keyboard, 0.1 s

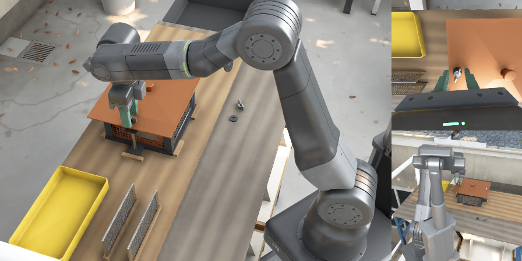R -171 892 881, 0 100 0, 25 0 97, 38. Camera 1894, -1 73 68, 100 1 0

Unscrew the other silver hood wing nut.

> d6 r2 w1
